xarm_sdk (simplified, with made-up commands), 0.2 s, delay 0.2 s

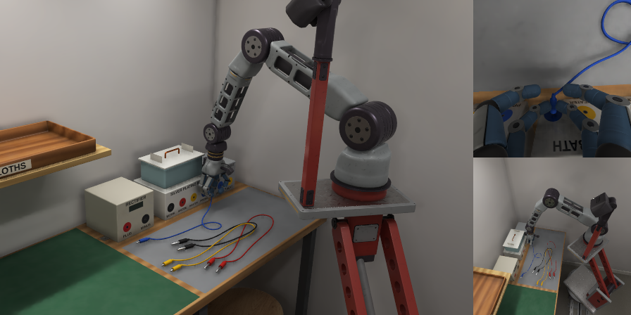R 632 347 53, 4 3 -100, -60 80 0, 30, tips 18 -23 131, 18 23 131, -18 12 145, -18 -9 144. Base. Camera -1075 689 861, 91 -23 -35, -23 -97 5
arm.set_servo_cartesian([632.1, 347.3, 52.9, -180.0, 3.1, -143.4])
arm.set_gripper_position(200)
arm.move_thumb(18.4, -22.9, 130.6)
arm.move_index(18.4, 22.8, 130.5)
arm.move_middle(-18.4, 12.4, 145.0)
arm.move_ring(-18.4, -8.7, 144.1)
base.move(0.0, 0.0, 0.0)

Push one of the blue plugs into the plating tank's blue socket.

arm.set_servo_cartesian([637.1, 347.8, 53.0, -180.1, 3.5, -140.1])
arm.set_gripper_position(199)
arm.move_thumb(18.4, -22.8, 130.6)
arm.move_index(18.4, 22.4, 130.2)
arm.move_middle(-18.4, -4.8, 137.0)
arm.move_ring(-18.4, 8.9, 134.5)
base.move(0.1, -0.1, 0.0)
